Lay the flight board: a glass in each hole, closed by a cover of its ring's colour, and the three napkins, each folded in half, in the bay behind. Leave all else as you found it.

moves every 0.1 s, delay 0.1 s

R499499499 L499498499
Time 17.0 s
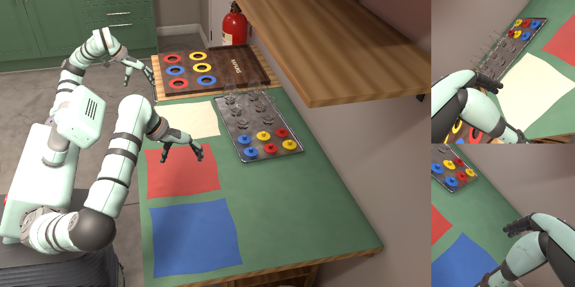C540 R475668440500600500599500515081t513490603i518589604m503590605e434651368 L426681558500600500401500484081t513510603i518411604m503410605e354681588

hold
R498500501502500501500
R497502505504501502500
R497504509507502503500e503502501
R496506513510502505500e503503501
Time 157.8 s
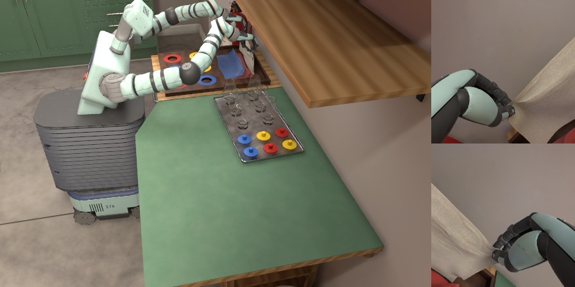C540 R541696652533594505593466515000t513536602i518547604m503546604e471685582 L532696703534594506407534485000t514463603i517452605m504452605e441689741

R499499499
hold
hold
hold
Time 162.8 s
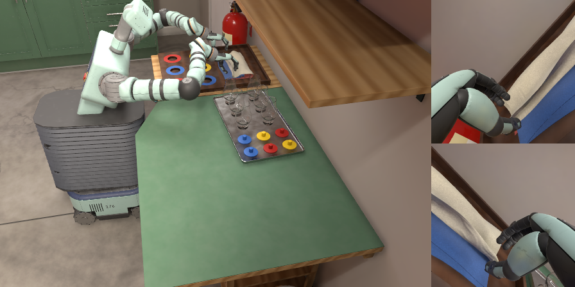C540 R516718648533594505593467515032t512518604i518562605m503562605e471692568 L507717699533594505407534485031t512482604i518439606m504439606e429695755

R493480498499500505500t500494500i500505500m500505500 L492480499500500504500t501506500i500494500m500494500
R493480499500500505500t500498500i500502500m500502500 L492480499500500504500t500502500i500499500m500499500
R492480499500500505500t500495500i500505500m500505500 L492481498499500505500t500506500i500495500m500495500
R490481498499500505500t500498500i500502500m500502500 L491481498499500506500t500502500i500499500m500499500
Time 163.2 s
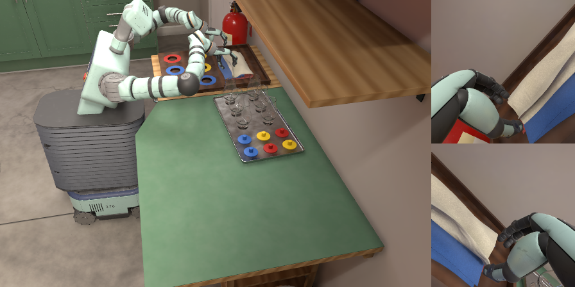C540 R514710648527596505595473515040t512513604i518566605m503566605e470687569 L504710699527596504405527485040t513487605i518435606m504434606e429690754

R490481498499500506500t500495500i500504500m500504500 L491481498499500506500t500505500i500495500m500495500
R490481498499500506500t501498500i500502500m500502500 L490481498499500506500t500502500i500498500m500498500
R490482498499500506500t501496500i500504500m500504500 L490481498499500506500t500504500i500496500m500496500
R491483498499500505500 L491482498499500505500
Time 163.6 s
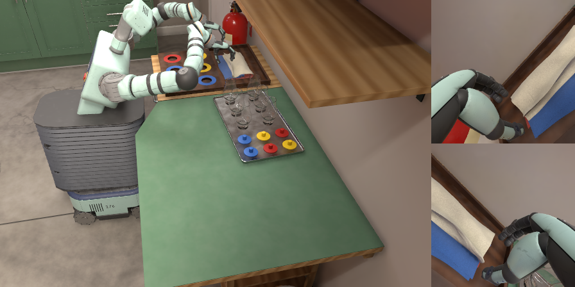C540 R509702647518598503597482515048t513509604i518570605m503570605e469680570 L500702699518598503403518485047t513491605i518431606m504431606e428684753

R494488498499500503500 L494489498499500503500
R497495499t500499500
L499498499
hold
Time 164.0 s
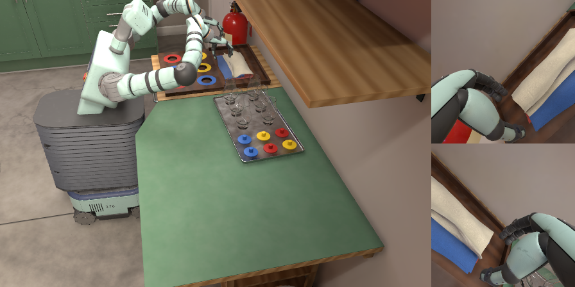C540 R507699647514599502598486515053t513507604i518572605m503572605e468678570 L498699698514599502402514485052t512493605i518429606m504428606e428682752

R499497498t500499500i500501500m500501500 L498497500
R498493493500499501500 L491491506501502499500
R497488488500498502500t500498500i500502500m500502500 L484486512501504497500
R496486486500498502500 L481484514500505497500
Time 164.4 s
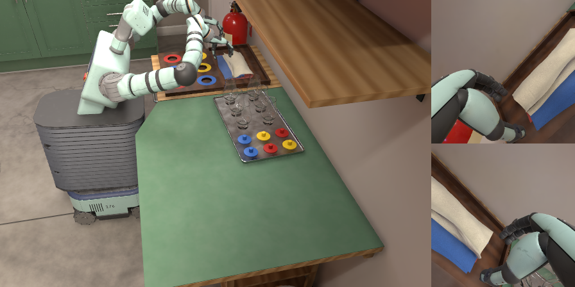C540 R507697645513599502598487517054t513506604i518573605m503573605e468677568 L496697700515599502402516487052t512493605i518429606m504428606e424682755

R497486485499498502500t500497500i500502500m500502500 L481483515500505497500
R498486485499499502500 L482483514501505497500
R498486485500499503500t500497500i500502500m500502500 L482483514501505497500
R497486485500498503500 L481483515500505497500
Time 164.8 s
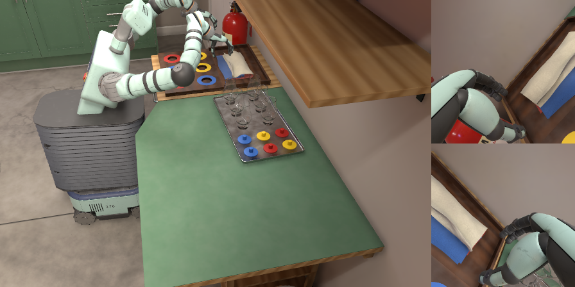C540 R506692639509600502598490519059t513504604i518575605m503575605e466675563 L488690707521598501402521495052t512493605i518429606m504428606e414681761

R497487485499498502500i500502500m500502500 L480484515500505497500
R498491480499499501500 L476488515500506497500
R499496476500499501500t500499500m500502500 L472491516499507497500
R499498474500498501500i500501500 L470492516499508497500
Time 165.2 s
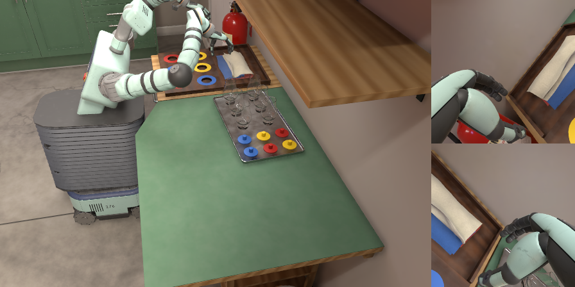C540 R505688631507600501597493522062t513502605i518577605m503577605e463674556 L479685714526597499403526503052t513493605i518429606m504428606e397680767

R499497474499498501500t500498500i500501500 L469493516500508497500
R499498474499499502500i500501500 L469493516499508498500
R499498474500499501500i500502500m501501500 L470492517499508498500e449494495
R500498474500498501500t500499500 L470493517499508497500e453498492
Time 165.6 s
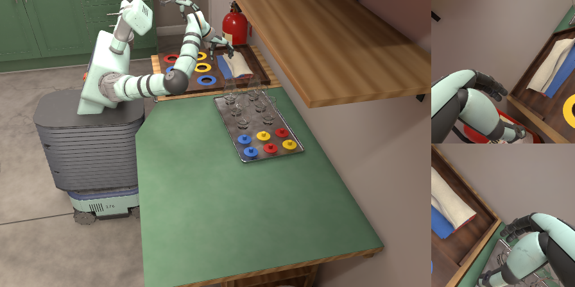C540 R505687620505600501597495524065t513500604i518578606m503578605e460676547 L466682722530595494406530514052t513493605i518429606m504428606e372676767

R500498474t500499500m500502500 L470493517499508497500
R499497474499499501500t500499500 L470493517500508498500
R499498475499498502500t500499500i500501500 L469493517500508498500
R500498475t500499500 L470493517499508498500e476515495
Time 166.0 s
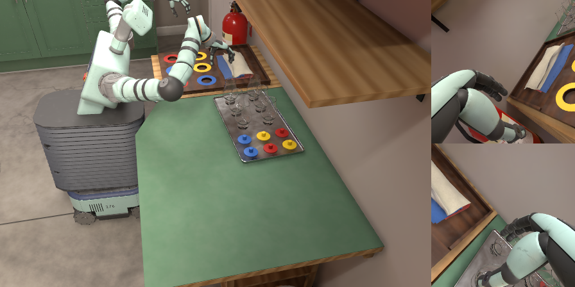C540 R505687608503600501596497526068t513499604i518579606m503580605e455678539 L453679729534594489410535525052t513493605i518429606m504428606e353678762

R500498474500499501500t500499500i500502500m500501500 L470493517499508498500e484522499
R500498474500498501500t500499500i500501500 L470494517500508498500e489526502
R500498474499498501500t500499500i500501500m500502500 L470493517500508497500e494527503
R499497475499498501500t500499500 L470493517500508498500e498526503
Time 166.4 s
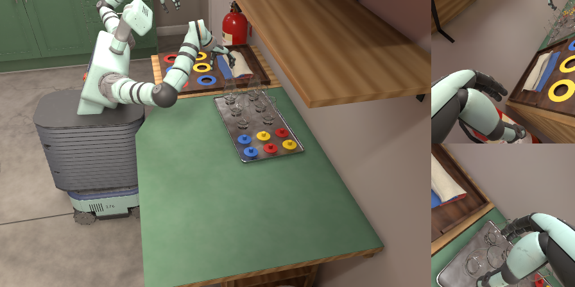C540 R505687597501600501596499529070t513498604i518581606m503580605e450679532 L440677737537592483415540535052t513493605i518429606m504428606e345690762

R499498476 L472494516501508498500e502523503
R499499485 L483496510501505499500e504513503
R499498495
hold
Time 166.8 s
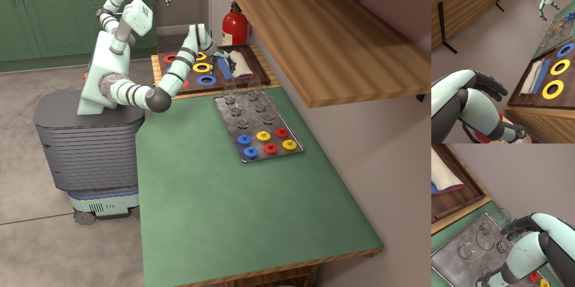C540 R505686589501600500595499531072t513497604i518581606m503582605e447680529 L431675743538590480420543543052t513493605i518429606m504428606e345697763

hold
L499498499 B500499501
B499491509
B496478525
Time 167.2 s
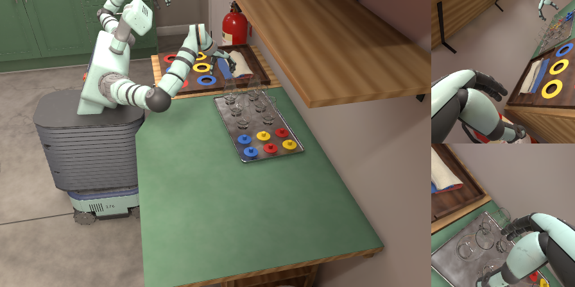C540 R505686590500600500595500531072t513497604i518581606m503582605e448680528 L431675743538591480420543542052t513493605i518429606m504428606e344697761

B494463541
B493452551
B493448556
B494449555
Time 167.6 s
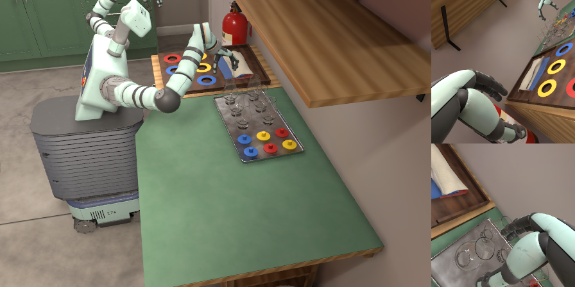C540 R510686593501600500590499543072t513497604i518581606m503582605e462680525 L415675735540591485415542532052t513493605i518429606m504428606e326697740

B494456548
B495468535
B497483518
hold
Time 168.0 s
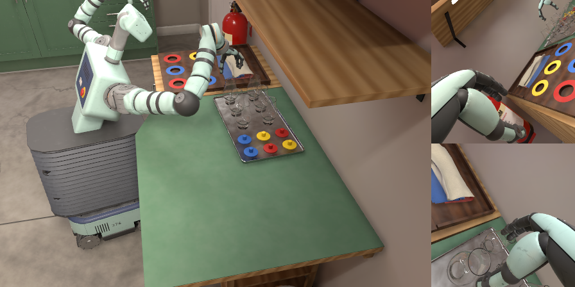C540 R515687596500600500584500554072t513497604i518581606m503582605e474680524 L403675725541591491412542520052t513493605i518429606m504428606e315697722

hold
hold
hold
hold
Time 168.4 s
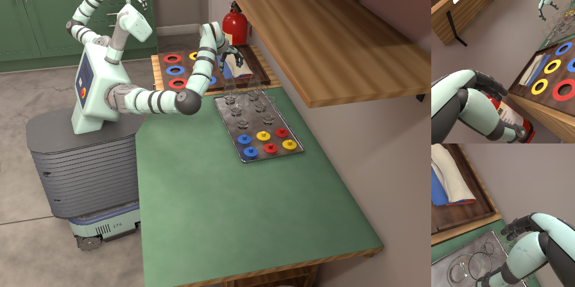C540 R514686598500600500584500554072t513497604i518581606m503582605e474680524 L402676726541591491412542520052t513493605i518429606m504428606e315697723

hold
hold
R499500500
R500507498
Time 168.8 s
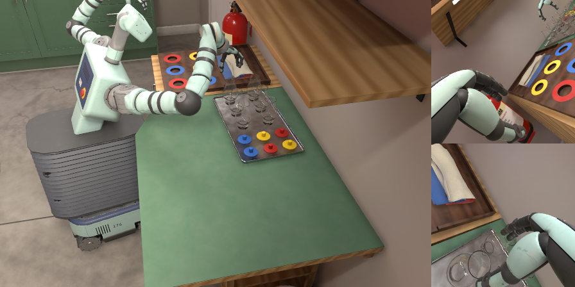C540 R514686597500600500584500554072t513497604i518581606m503582605e474680523 L402675726541591491412542520052t513493605i518429606m504428606e315697723

R501514497
R501518496
R500518497t500501500m500499500
R500515498i500499500
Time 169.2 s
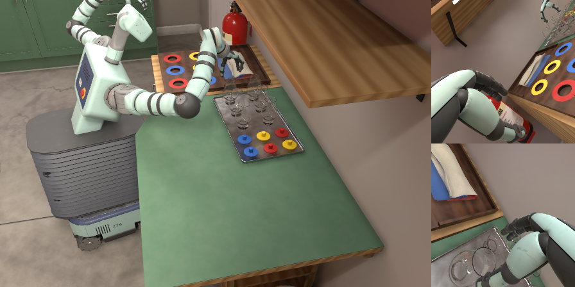C540 R515693596500600500584500554072t513497604i518581606m503582605e473683520 L402675726541591491412542520052t513493605i518429606m504428606e315697723

R499513499t500502500i500498500m500498500
R499513499t500505500
R499512499t500502500m500498500
R499512499t500504500i500498500m500498500
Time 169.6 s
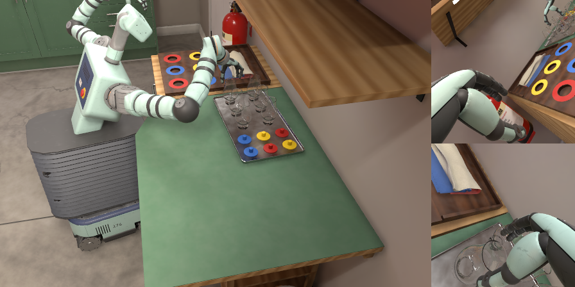C540 R515700596500600500584500554067t513501604i518580606m503580605e472685518 L402675726541591491412542520052t513493605i518429606m504428606e315697723

R499511499t500499500i500499500m500499500
R499506499
R499501500
hold
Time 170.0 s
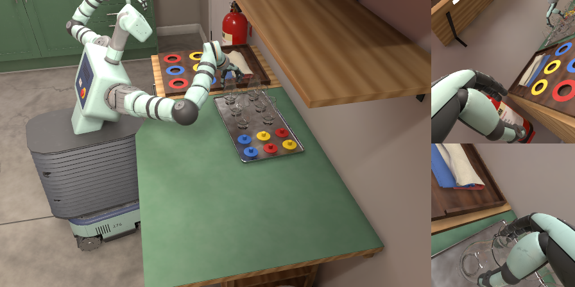C540 R515704596501600500584500554065t513501604i518578606m503579605e471686517 L402675726541591491412542520052t513493605i518429606m504428606e315697723

hold
Rt500503500i500498500m500497500
Rt500505500i500496500m500495500
Rt500505500i500496500m500495500
Rt500505500i500496500m500495500
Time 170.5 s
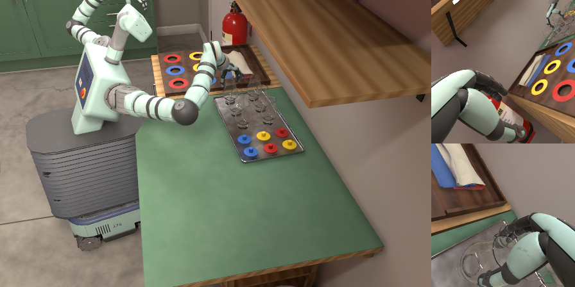C540 R515704596500600500584500554060t513503604i518576606m503575605e471686517 L402675726541591491412542520052t513493605i518429606m504428606e315697723

Rt500505500i500496500m500495500
Rt500505500i500496500m500495500
Rt500504500i500496500m500495500
Rt500504500i500496500m500495500
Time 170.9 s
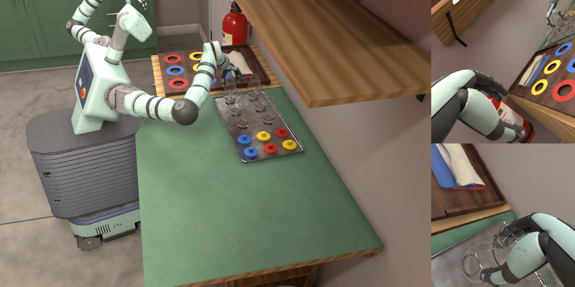C540 R515704596500600500584500554049t513509605i518571605m503570605e471686517 L402675726541591491412542520052t513493605i518429606m504428606e315697723

Rt500504500i500495500m500495500
Rt500499500i500495500m500498500
Ri500495500m500501500
Rt500503500i500499500m500499500
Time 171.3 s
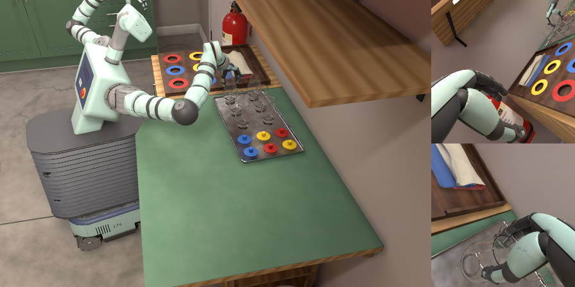C540 R515704596500600500584500554044t513509605i518566606m503566605e471686517 L402675726541591491412542520052t513493605i518429606m504428606e315697723

Rt500510499i500497499m500497499
Rt501515498i500494499m500495499
Rt501515498i499492499
Rt501515498i499491499m500494499
